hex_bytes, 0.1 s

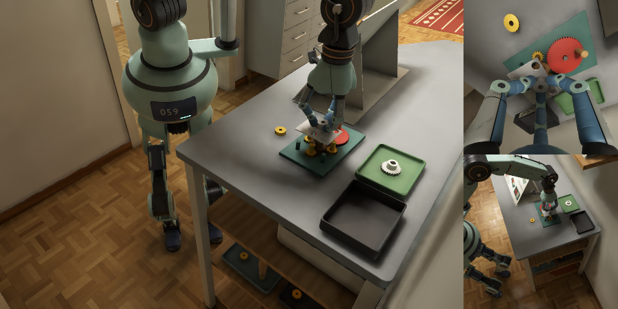R 197 421 597, 0 100 1, 97 0 -24, 19, tips 0 -17 146, 16 9 146, -15 9 146. Base. Camera 510, -1 65 76, 100 1 0

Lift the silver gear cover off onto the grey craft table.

77D7B7794800800800F9680080C7F47ED7FE7F380E7F97F4800800800
